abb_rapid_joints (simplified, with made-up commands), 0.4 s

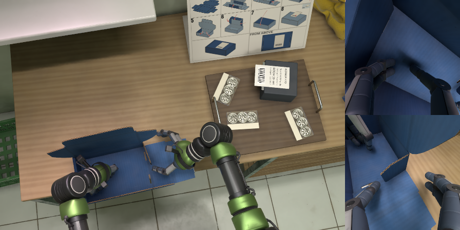R joints -7 11 70 51 -98 7, 528 6 43, 35 66 -67, 92 -36 12, 96, tips 0 -57 145, 12 55 146, -12 56 147. L joints 7 -4 94 38 -75 109, 470 200 20, 1 -1 -100, 51 -86 1, 30, tips 0 24 146, 12 -23 146, -12 -23 146. Torso joints 691. Base. Camera 280 0 1354, 27 -4 -96, -17 -98 0
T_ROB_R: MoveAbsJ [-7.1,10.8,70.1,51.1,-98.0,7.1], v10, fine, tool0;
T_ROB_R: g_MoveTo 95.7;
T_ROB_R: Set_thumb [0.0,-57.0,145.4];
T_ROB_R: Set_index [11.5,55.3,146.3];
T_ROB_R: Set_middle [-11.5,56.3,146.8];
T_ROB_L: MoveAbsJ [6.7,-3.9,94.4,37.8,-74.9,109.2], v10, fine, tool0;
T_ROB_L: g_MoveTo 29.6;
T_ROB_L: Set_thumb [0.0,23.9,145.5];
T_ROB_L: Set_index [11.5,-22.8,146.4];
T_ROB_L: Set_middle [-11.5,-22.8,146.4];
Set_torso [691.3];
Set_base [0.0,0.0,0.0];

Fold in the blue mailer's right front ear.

T_ROB_R: MoveAbsJ [-7.3,10.3,75.9,43.1,-103.4,4.8], v80, fine, tool0;
T_ROB_R: g_MoveTo 59.5;
T_ROB_R: Set_thumb [0.0,-38.2,145.4];
T_ROB_R: Set_index [11.5,34.9,146.3];
T_ROB_R: Set_middle [-11.5,38.1,146.8];
T_ROB_L: MoveAbsJ [7.1,-3.8,92.9,38.5,-74.0,107.8], v20, fine, tool0;
T_ROB_L: g_MoveTo 31.5;
T_ROB_L: Set_thumb [0.0,23.3,145.6];
T_ROB_L: Set_index [11.5,-24.4,147.6];
T_ROB_L: Set_middle [-11.5,-24.4,147.6];
